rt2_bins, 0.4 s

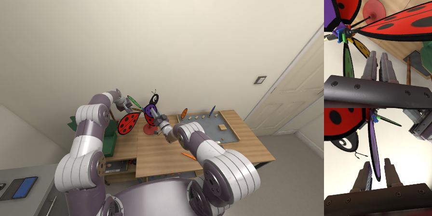R 571 -51 392, 91 36 19, -40 80 44, 30. L 646 131 348, 32 -20 -93, -26 92 -29, 12. Base. Camera 25 -14 938, 71 -12 -69, -17 -99 0

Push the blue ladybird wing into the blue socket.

0 117 119 133 128 128 128 174 128 128 128 128 128 128 223 128 128 128
